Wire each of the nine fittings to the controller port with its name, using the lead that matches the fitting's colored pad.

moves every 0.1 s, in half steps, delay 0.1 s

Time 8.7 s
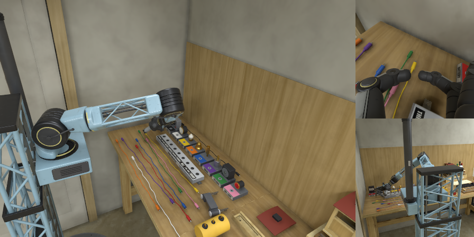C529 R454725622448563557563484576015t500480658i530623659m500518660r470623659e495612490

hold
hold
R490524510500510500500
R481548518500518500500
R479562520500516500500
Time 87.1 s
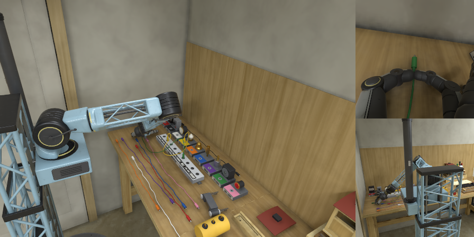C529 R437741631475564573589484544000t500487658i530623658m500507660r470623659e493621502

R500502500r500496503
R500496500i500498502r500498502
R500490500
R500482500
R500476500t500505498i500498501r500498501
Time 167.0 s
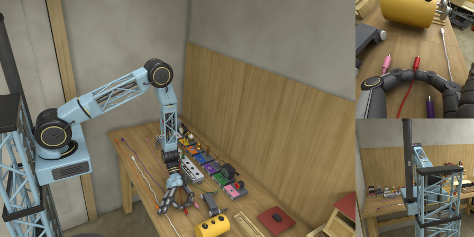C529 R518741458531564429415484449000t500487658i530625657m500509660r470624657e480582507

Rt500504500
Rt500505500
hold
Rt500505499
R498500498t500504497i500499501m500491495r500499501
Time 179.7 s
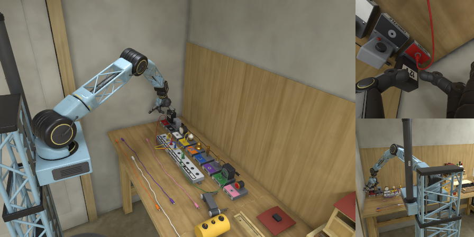C529 R483709663512594530406502533020t500476658i530625657m500520660r470616664e444580550

R474418478500508510500t500503500r500523477
R467452458497516514500m500499500r500522478
R463488448497524522500
R465508449496530526500r500512485
R473520455496532528500r500509488
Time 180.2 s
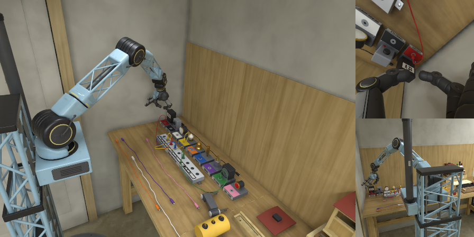C529 R476699653505596528411491546016t500479658i530625657m500518660r470636646e444568542

R481522457496534526500r500494507
R483520459497534524500r500491510
R484518463497534524500r500490511
R485518466497532524500r500493507
R484518470499532524500
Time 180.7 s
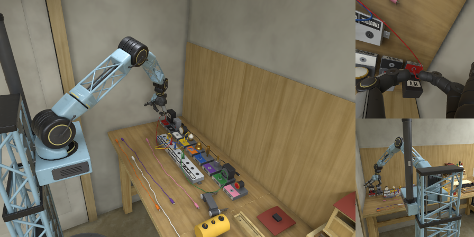C529 R471705643492596525432476570016t500479658i530625657m500518660r470627655e449567538

R485518468497532522500
R489518469497532522500
R488518471497532522500
R491518469497534522500
R489518469497534522500
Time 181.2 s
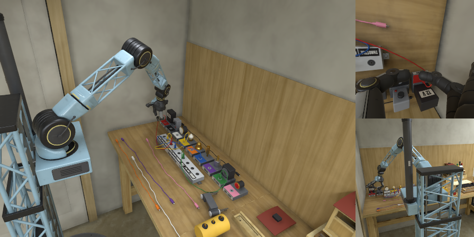C529 R468709636482595527461468586016t500479658i530625657m500518660r470624657e454568533

R487520466495532521500
R489522467496532519500
R489522469496532519500
R489524467496534519500
R487526466496534519500
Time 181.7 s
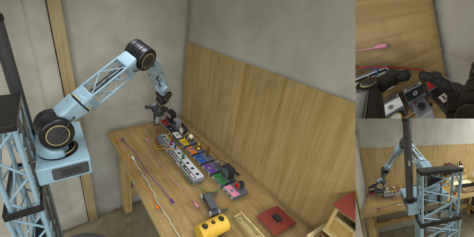C529 R464715628474592530494467594016t500479658i530625657m500518660r470624657e459569529

R490530465496534519500
R488534462494534519500
R489540460491534521500
R486546462492530519500e520520492
R485558466494522515500
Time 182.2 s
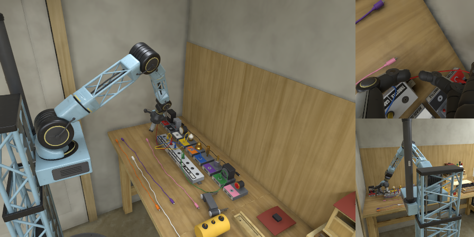C529 R461724619469589533527475593016t500479658i530625657m500518660r470624657e464572525

R488564473496514507500
R494562482497506503500
R497552493
R500540498
R498530500
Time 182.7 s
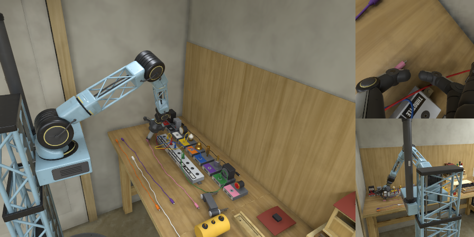C529 R459738615467588533534478592016t500479658i530625657m500518660r470624657e469582526

R500518500
R496512499
R485506493
R473500486
R468498480
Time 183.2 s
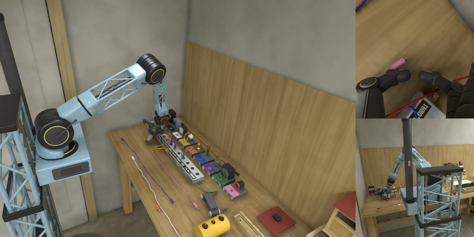C529 R457741613467588534533478592016t500479658i530625657m500518660r470624657e470583526

R466500480
R466500480
R466498480
R466498480
R466500480
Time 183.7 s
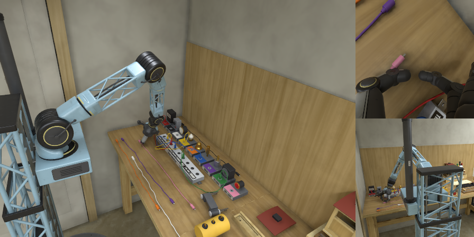C529 R448741608467588534533477591016t500479658i530625657m500518660r470625657e470581524

R468500480
R470498481
R480492487
R491480496
R498464500
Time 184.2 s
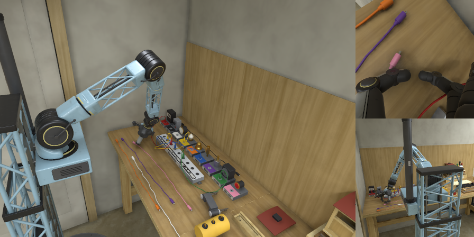C529 R442739605468588534534477591016t500479658i530625657m500518660r470625657e469578523

R498454500
R500466500
hold
hold
hold
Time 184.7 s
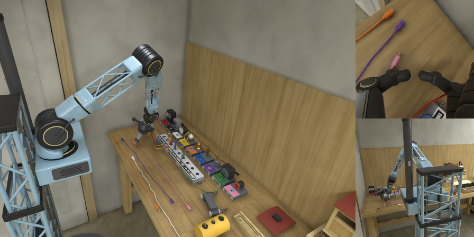C529 R442733605467588534534478592016t500479658i530625657m500518660r470625657e467573521

hold
R498494483499504512500
R497488467501506525500
R499486459505512534500
R498486465508516535500
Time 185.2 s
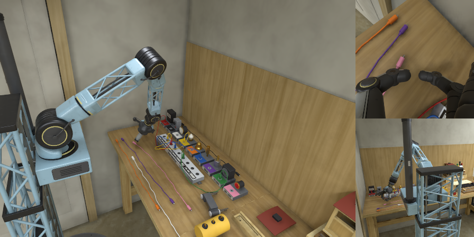C529 R441731600458583536540482590016t500479658i530625657m500518660r470625657e475576512

R496490470513522534500e578562391
R498490471516524528500e577570378
R499488467517528524500e568570372
R498486463516530520500e556564371
R494484455511526515500
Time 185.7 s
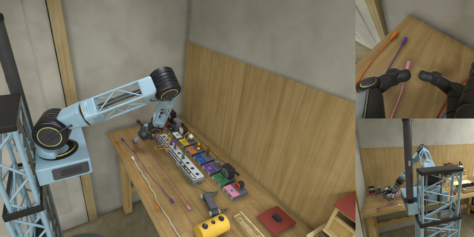C529 R440728592450567555562483576016t500479658i530625657m500518660r470625657e492591483

R494482454506520508500
R495488468
R499496487502504502500
hold
hold
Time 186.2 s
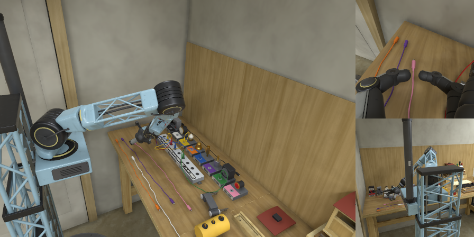C529 R440725586453563562570484570016t500479658i530625657m500518660r470625657e495596468

hold
R493518513
R488538526
R485552529
R488550524500502498500
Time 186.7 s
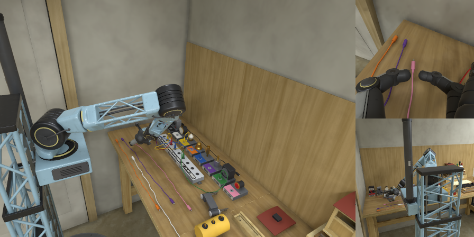C529 R438731590453563561570484570016t500479658i530625657m500518660r470625657e497603473

R490544516
R496540509
R501534504
R500526502
R500512500
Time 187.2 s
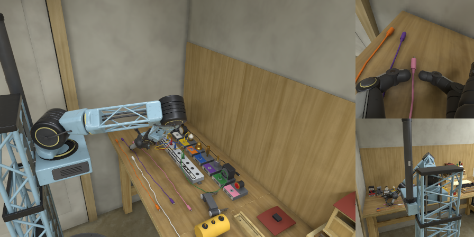C529 R437741593454563562570483569015t500480657i530625657m500518660r470625657e499614475

R500506500
hold
Rt500499501
hold
Rt500503501m500497500
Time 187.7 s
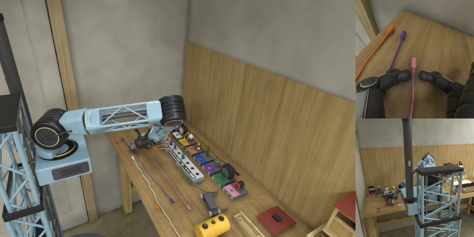C529 R436741593454564561570484569015t500480657i530625657m500518660r470625657e498613475

Rt500504501m500495500
hold
Rt500504500m500495500
Rt500504500m500495500
Rt500504500m500495500
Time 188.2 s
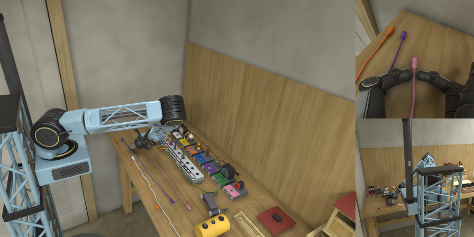C529 R436741592454564561570484569005t500484658i530625657m500512660r470625657e498613475

Rt500504500m500495500
Rt500504500
Rt500504500
Rt500500499m500499500
Rt500509494i500497503m500485491r500497503
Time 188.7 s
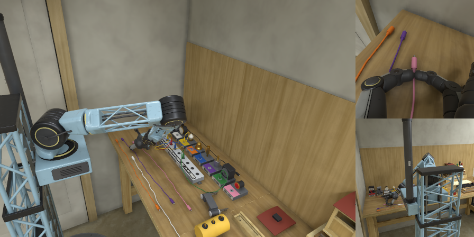C529 R436741592454564562570484569000t500487658i530625657m500508661r470625657e499614475

Rt500517488i500493506m500472479r500494505
Rt500517489i500493506r500493506
Rt500518488i500492506m500473479r500492506
R502500500i500492506m500472478r500492506
R502492500t500519488i500492506r500492506
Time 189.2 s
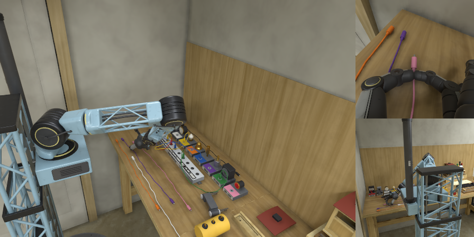C529 R437741593454564562570483569000t500488657i530615665m500506660r470617663e499614475

R500486500t500519487i500492505m500471477r500492506
R498480500t500520487i500494504m500470476r500492505
R498472500t500519487i500494503m500470477r500493505
R500464500t500516489i500492505m500475481r500492505
R500450500t500513492i500492505m500479486r500492505
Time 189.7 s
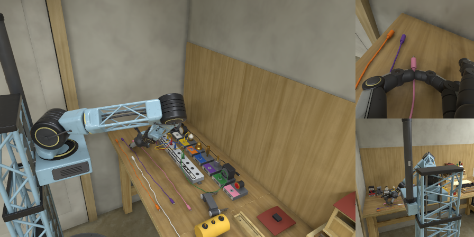C529 R436735593454564562570483569000t500489658i530604672m500507661r470606671e498609474

R500436500t500512492i500492504m500480486r500496502
R500440500i500497501r500498501
R500466500r500499500
Rt500514491i500498500m500478485r500498501
Rt500512492i500497501m500480486
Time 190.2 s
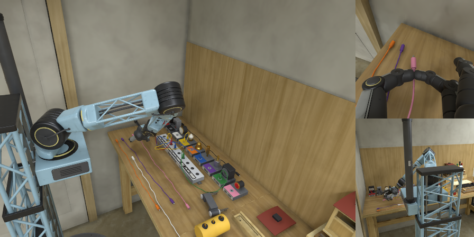C529 R437725593454564562570483569000t500488658i530597675m500507661r470600674e495598473

Ri500497501r500498501
hold
hold
Rr500499500
R500500502r500499500
Rr500498500
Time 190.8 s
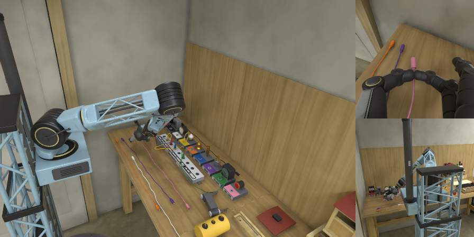C529 R437725593454564562570483569000t500488658i530595676m500507661r470598675e495598473

Rr500497501
hold
hold
R513476489499498496500
R527454480499496487500
